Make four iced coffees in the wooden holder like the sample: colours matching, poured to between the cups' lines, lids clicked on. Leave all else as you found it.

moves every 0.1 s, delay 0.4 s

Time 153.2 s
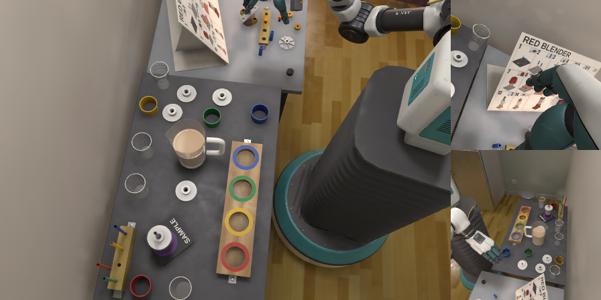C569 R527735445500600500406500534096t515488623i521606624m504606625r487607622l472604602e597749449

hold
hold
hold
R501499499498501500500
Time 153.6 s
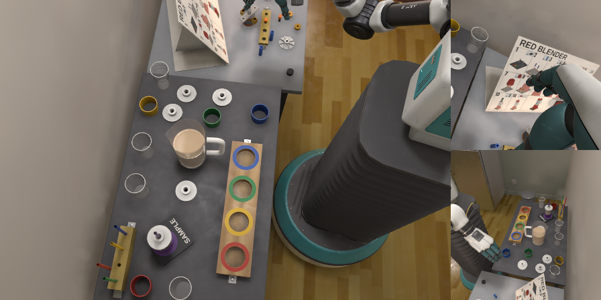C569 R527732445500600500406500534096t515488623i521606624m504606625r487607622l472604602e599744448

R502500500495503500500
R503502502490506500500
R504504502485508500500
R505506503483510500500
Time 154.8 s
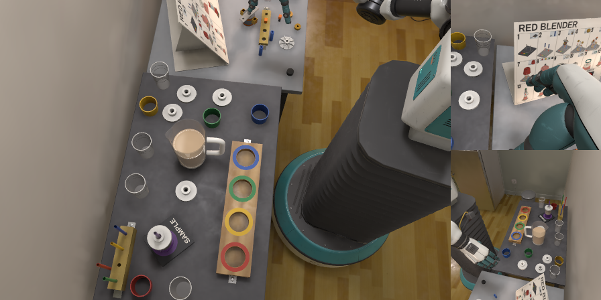C569 R529736447495593465414514550096t515488623i521606624m504606625r487607622l472604602e610742460

R506507502482510504500
R506507502483510505500
R506507502484510506500
R505507501484510506500
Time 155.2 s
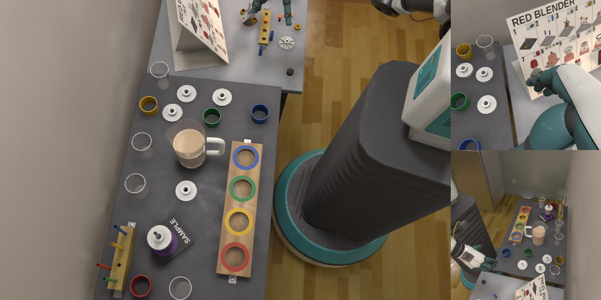C569 R531739447485582445421524557096t515488623i521606624m504606625r487607622l472604602e622741465

R505506501485509506500
R504505500488507505500
R503503500492505503500
R501501499
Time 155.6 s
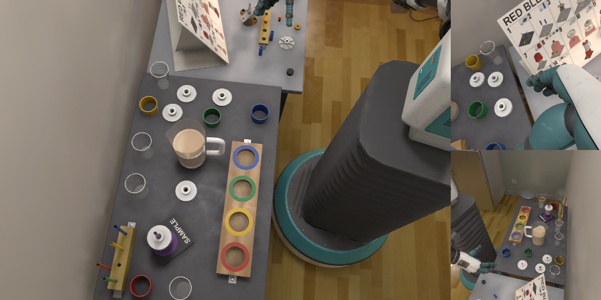C569 R533742448470564429428534561096t515488623i521606624m504606625r487607622l472604602e635739469

hold
hold
hold
hold
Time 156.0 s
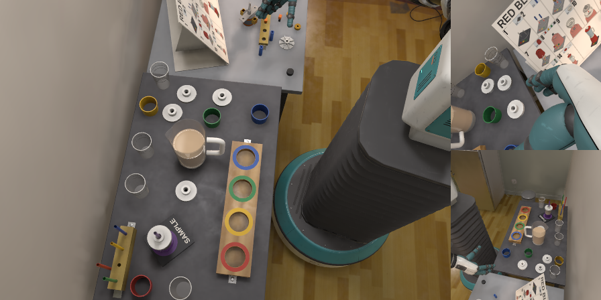C569 R534743449460551424431539562096t515488623i521606624m504606625r487607622l472604602e645737471

R499498498
R499498497
hold
hold
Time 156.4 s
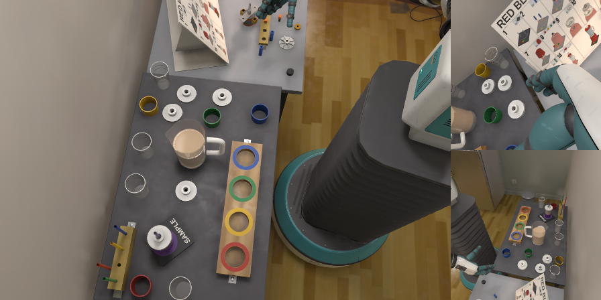C569 R534744449460550424432539562096t515488623i521606624m504606625r487607622l472604602e645737471

hold
hold
Rr500499500
Ri501500500m501500500r500480501l501492504
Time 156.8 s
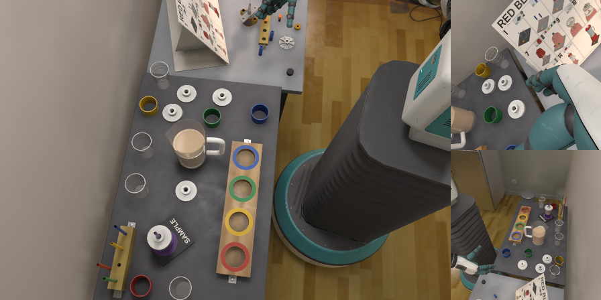C569 R534743448460550424432539562096t515488623i521606624m504606625r487607622l472604602e645737470

Ri502500500m502500500r501448487l503463506
Rr502437457l507439486
Ri502500500r502456447l507444457
Rr502484459l505472452
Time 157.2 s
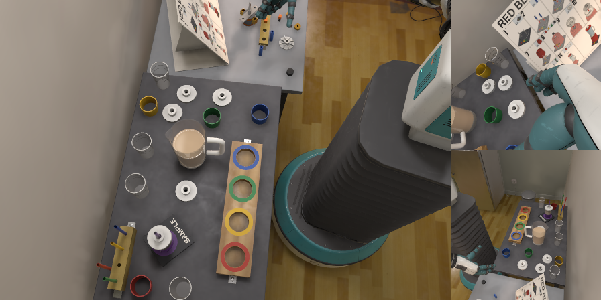C569 R534743448460550424432539562096t515488623i521606624m504606625r487606622l472604602e645737470

Rr501498486l501496470
Rr500500498l500501493
Rr500500498l500500498
Rr500501496l500500498 B499499504
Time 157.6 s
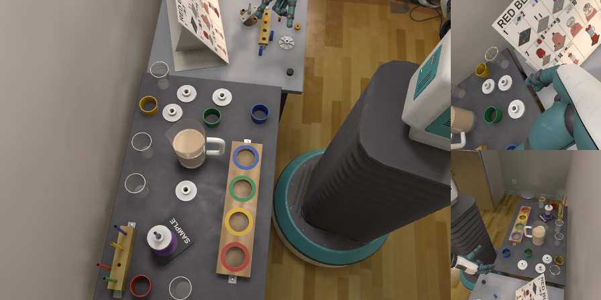C569 R534743448460550424432539562096t515488623i523605624m506606625r489540577l480539579e645737470

Rl500500498 B498498511
B496497520
B495496528
B493494536
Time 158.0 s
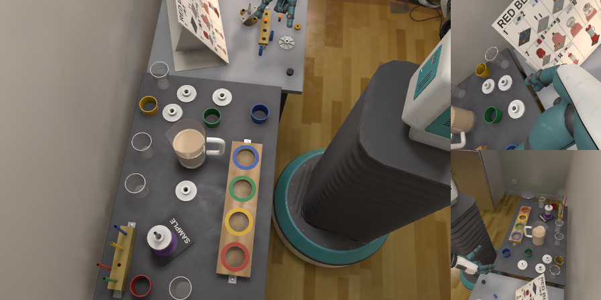C569 R534743448460550424431539562096t515488623i524605624m506606625r490540569l479539561e645737470

B492492544
B490491551
B489490558
B488489564
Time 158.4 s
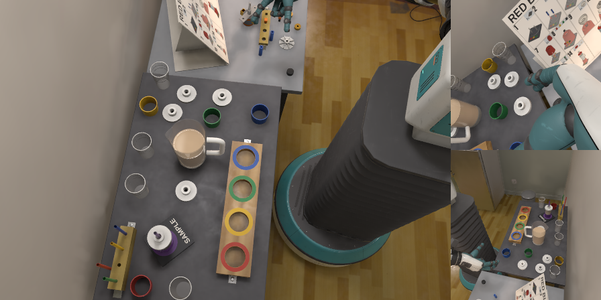C569 R530743443465550421428539557096t515488623i524605624m506606625r490541566l479539560e641737472

B488488569
B487488574
B486487576
B485486581
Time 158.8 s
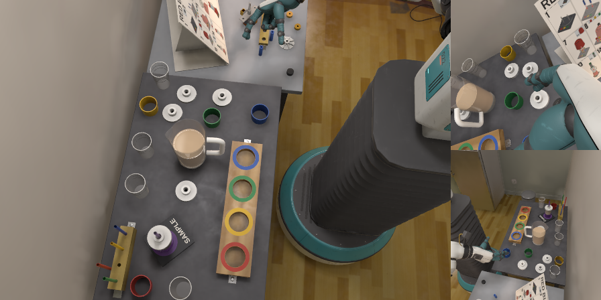C569 R525743430478550417420539545096t515488623i524605624m506606625r490541566l479539560e630737475

B485485582
B485485586
B485485585
B484485585
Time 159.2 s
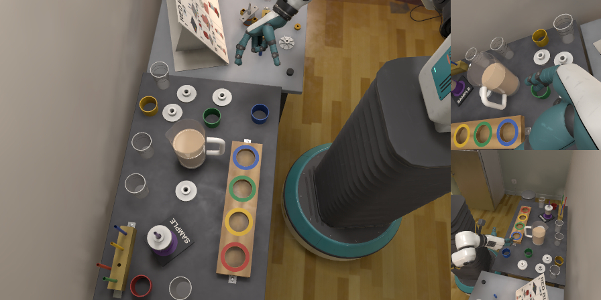C569 R520743409496550414412539526096t515488623i524605624m506606625r490541566l479539560e613737477

B485486583
B485486582
B486486579
B486486577
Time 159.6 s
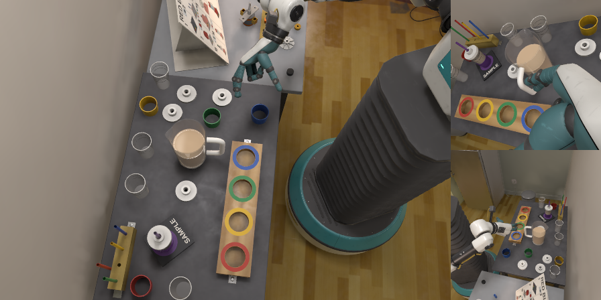C569 R520743386518550416408539504096t515488623i524605624m506606625r490541566l479539560e594737474

B487488572
B487489567
B489490562
B490490555
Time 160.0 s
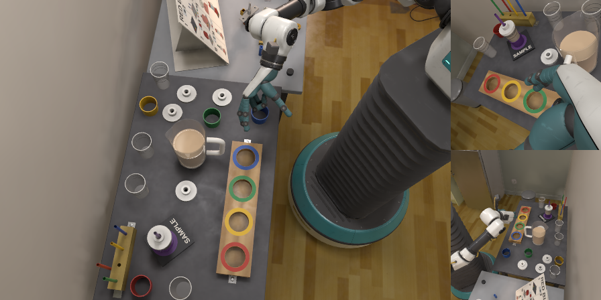C569 R526743364537550422410539482096t515488623i524605624m506606625r490541566l479539560e576738468

B491492549
B492493541
B494494534
B495496525
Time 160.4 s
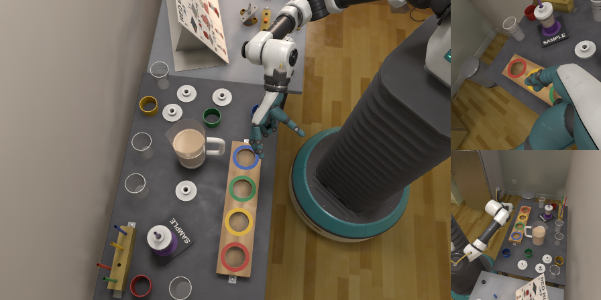C569 R535743348552550431415539465096t515488623i524605624m506606625r490541566l479539560e563738459

B497498517
B498499509
hold
hold
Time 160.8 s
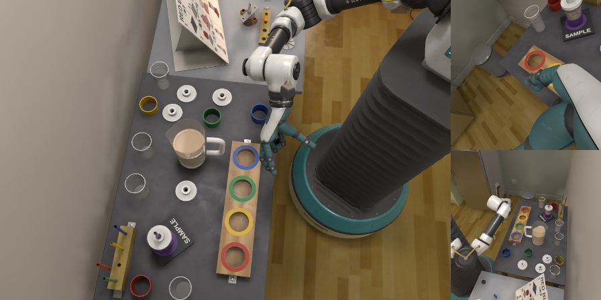C569 R541743339559550437420539455096t515488623i524605624m506606625r490541566l479539560e556738452

hold
hold
R502498499
R504497498498501497500
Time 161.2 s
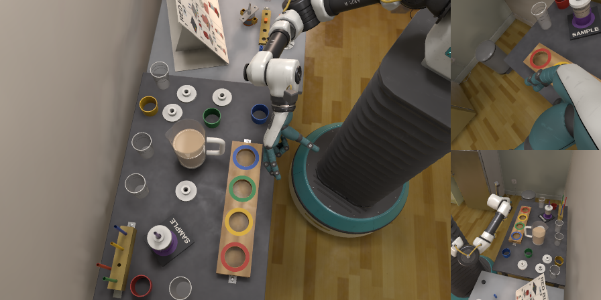C569 R542743337561550439421539453096t515488623i524605624m506606625r490541566l479539560e554738450

R507495497496503492500
R510492495494505486500
R512489494491507480500
R512485494489509474500
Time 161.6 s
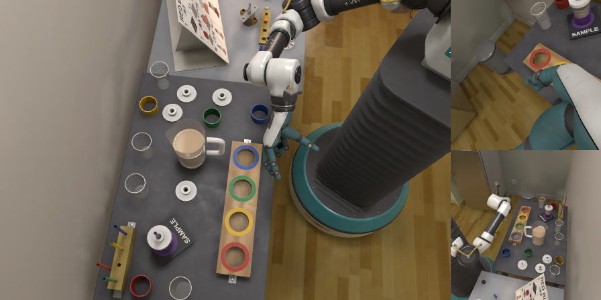C569 R542743337561550439421539453096t515488623i524605624m506606625r490541566l479539560e554737450

R511483495487511467500
R507480496486513461500
R500480499485516455500
R492481502485519450500
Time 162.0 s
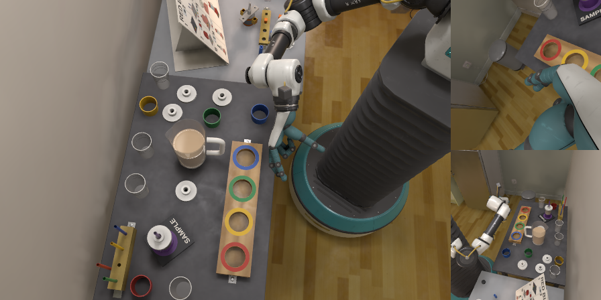C569 R545740335564535432425548454096t515488623i524605624m506606625r490541566l479539560e556739451

R482486507486521445500
R473493512486522442500
R464502517487523439500
R459514523487524437500
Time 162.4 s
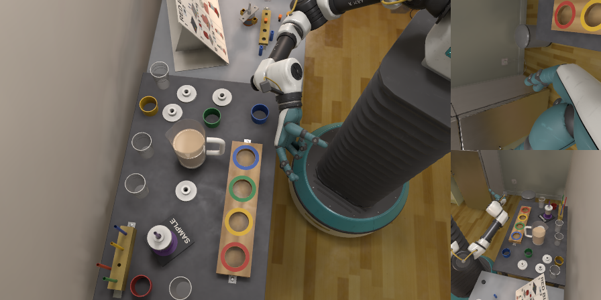C569 R547731334554483417453575454096t515488623i524605624m506606625r490541566l479539560e561742455

R456527528488526436500
R457541534489527437500
R461551538490527439500
R468559542490528441500
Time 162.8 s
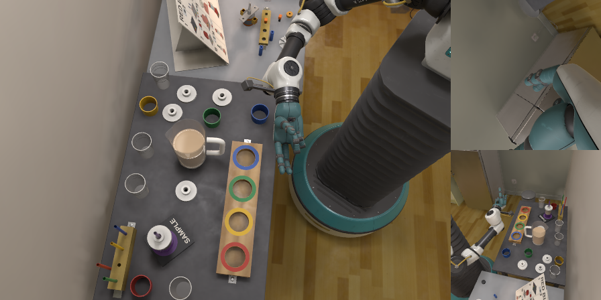C569 R533728339498446416504584446096t515488623i524605624m506606625r490541566l479539560e569745461

R477563543491528445500
R486564543493527450500
R494562542494525455500
R500556538495522461500
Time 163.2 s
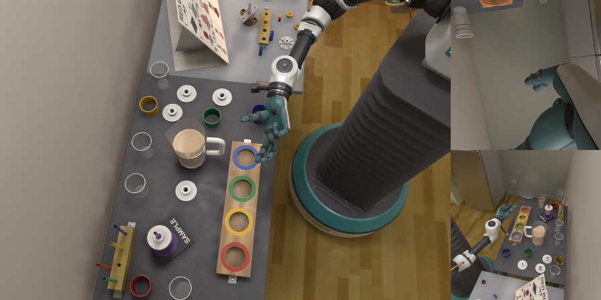C569 R514745354430468436542554427096t515488623i524605624m506606625r490541566l479539560e578746468

R505548533496520467500
R507539527498517475500
R507528520499513482500
R505517512499508488500
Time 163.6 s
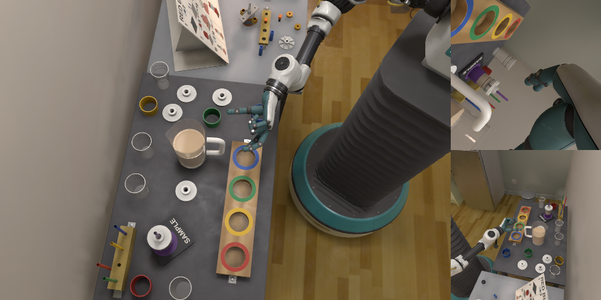C569 R508772372408519466537518409096t515488623i524605624m506606625r490541566l479539560e586746473

R503508505
hold
hold
hold
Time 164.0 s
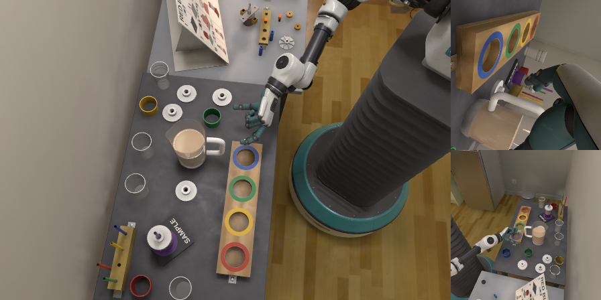C569 R510788384413547484521505402096t515488623i524605624m506606625r490541566l479539560e591745476

hold
hold
R499498497
hold
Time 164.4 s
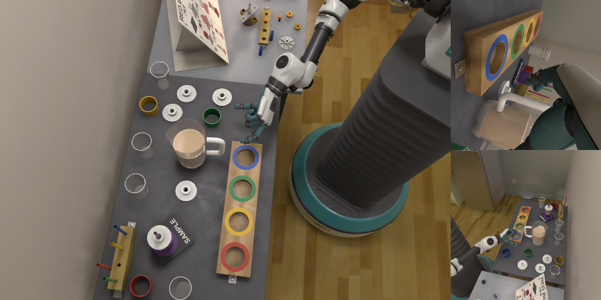C569 R511789385415550485519504402096t515488623i524605624m506606625r490541566l479539560e592745477

hold
hold
R499499498501502498500t500508501i500489501m500492500
R497500499501504496500t500512501i500487501m500488500
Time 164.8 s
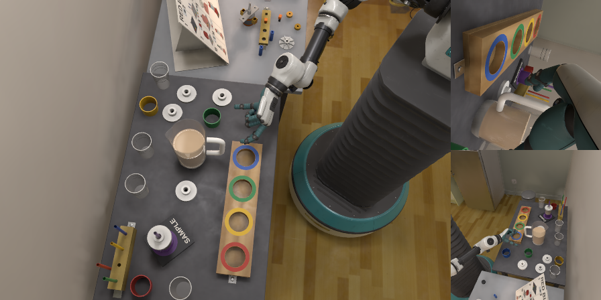C569 R510789384414550485520504402096t515488623i524605624m506606625r490541566l479539560e592745477

R493500502501509493500t500508501i500493500m500488500
R490502505501513491500t500505500i500496500m500495500
R488501507501516490500t500504500
R488502508500517490500t500514501i499493501m500496500r500500498l500501498
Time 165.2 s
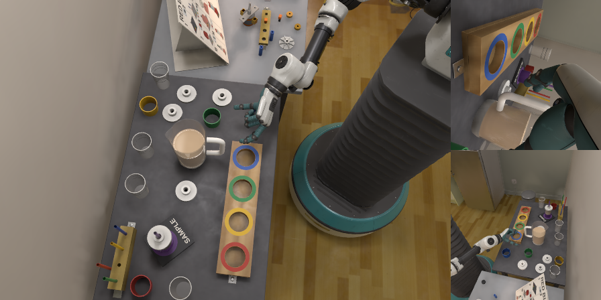C569 R510789384415551486518504402094t515492624i524599626m506602625r490541566l479539560e592745476

R488501509499517489500t500505501i500498500m500497500r500500499l500500499
R489502510499516489500t500499500i500501500m500499500r500499500l500500501
R490501510498516488500r500500501l500500501
R491501510498515488500
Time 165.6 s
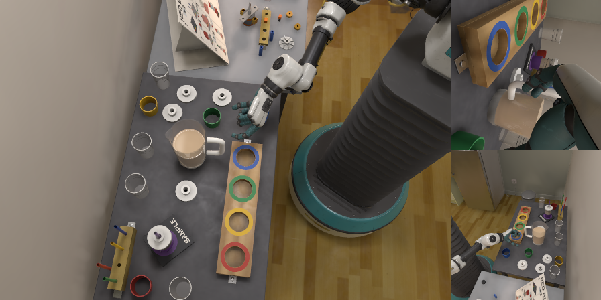C569 R506791388421561501501504400078t515500624i524592626m506594625r490541566l479539560e590747474

R491500509497515487500
R491500509496515487500
R491500510495515487500
R492500510495515488500
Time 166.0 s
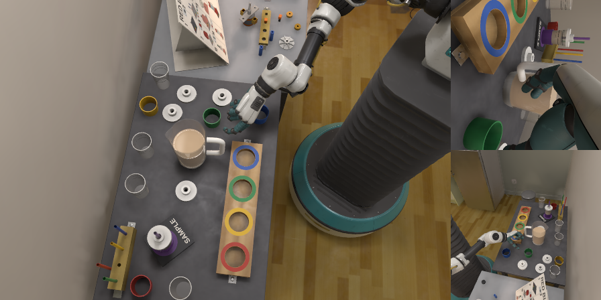C569 R502792392433573516480503402075t515502625i524592626m506592625r490540566l479539560e586746472

R491500510494514488500
R491500509494514488500
R491500509493514488500
R491500508492514489500
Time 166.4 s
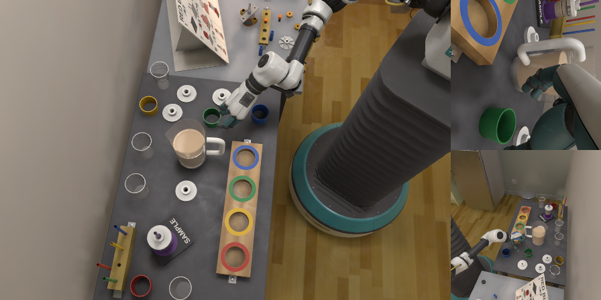C569 R499793397451584523462502408076t515501625i524592626m506593625r490540566l478539560e579743472

R490500507491514489500
R489500505491513489500
R487499501490512489500
R485499497489511489500
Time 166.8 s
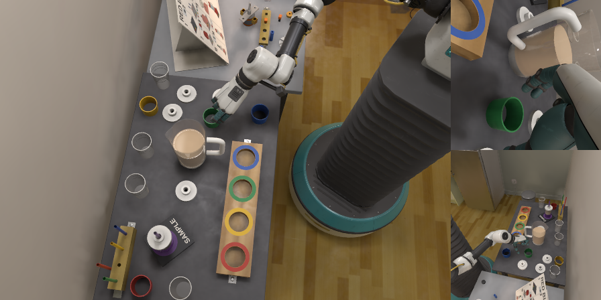C569 R496794401469593522445502416076t515501625i524592626m506593625r490540566l478539560e571737474

R483501493489509490500
R484503491490508491500
R489506493493506493500
R494506497495505496500
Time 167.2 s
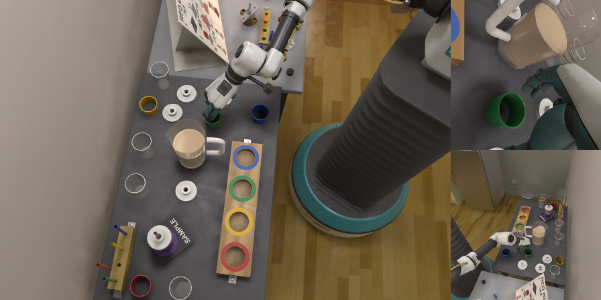C569 R492795402487598514432501427076t515501625i524592626m506593625r490540566l478539560e565731475

R498504500
R500501500499501500500
hold
hold
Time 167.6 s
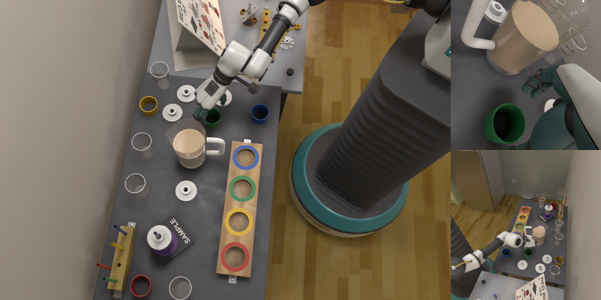C569 R487797399500600502425501434076t515501625i524592626m506593625r490540566l478539560e562732470

hold
hold
R501498501
hold
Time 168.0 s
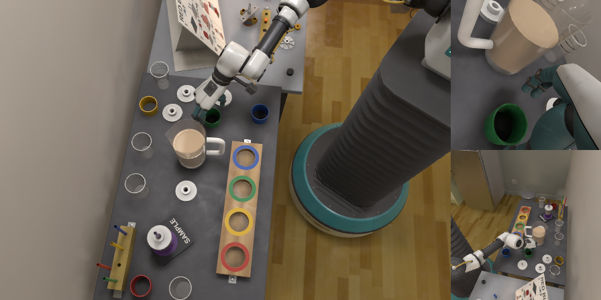C569 R487798399500600500424500435076t515501625i524592626m506593625r490540566l478539560e563734469

hold
hold
R501504500
R501509500t500504500i500496500m500495500
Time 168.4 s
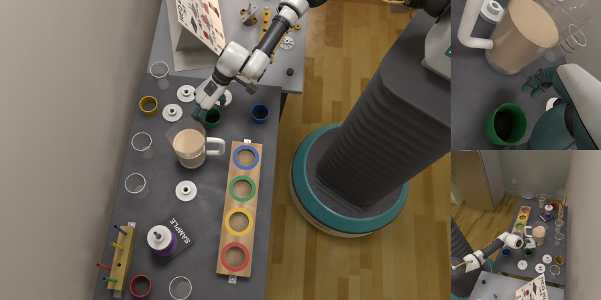C569 R487798399500600501424500435076t515501625i524592626m506593625r490540566l478539560e563733469

R501516500499500500500
R501520499t500504500
R501518499t500504500i500496500m501495500
R501512499t500504500i500496500m501495500
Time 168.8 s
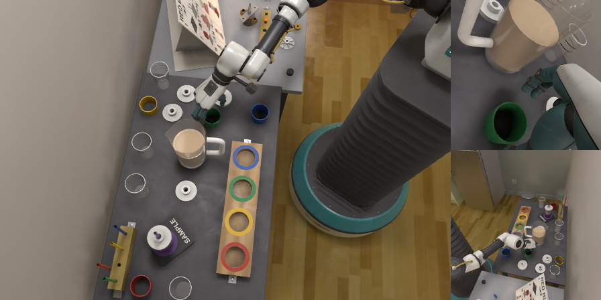C569 R487799400500600501424500435076t515502625i524592626m506593625r490540566l478539560e563733469

R501505500t500504500m500495500
R501501499t500504500i500496500m500495500
Rt500504500i500496500m500495500
Rt500504500i500496500m500495500
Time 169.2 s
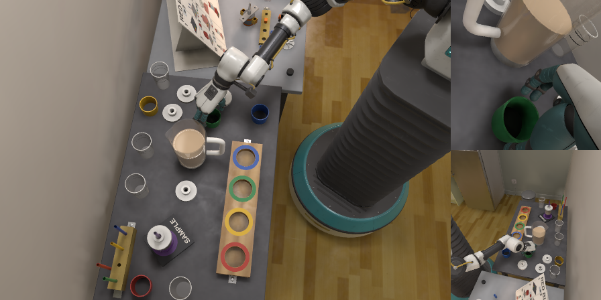C569 R487806400500600500424500435065t515506625i524587626m506586625r490540566l478539560e566739466

Rt500499500i500495500m500499500
Ri500495500
Ri500495500m500501500
Rt500505500i500500499m500498500
